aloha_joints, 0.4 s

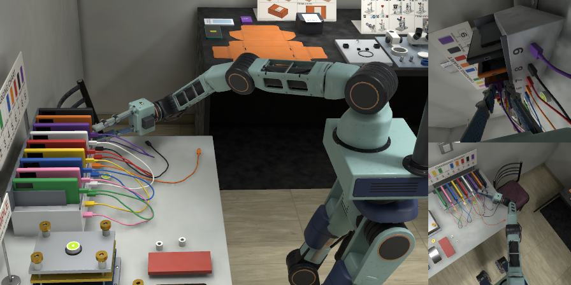R joints 35 95 -16 39 114 87 139, 735 -243 121, 79 61 0, 0 0 -100, 24. Torso joints 418. Base. Camera 532 1284 1041, -8 -84 -53, -100 7 4
[0.613, 1.655, -0.273, 0.674, 1.986, 1.517, 2.418, 0.18, 0.418, 0.000, 0.000, 0.000]

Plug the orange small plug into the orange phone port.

[0.648, 1.616, -0.291, 0.743, 1.951, 1.573, 2.361, 0.23, 0.418, 0.000, 0.000, 0.000]
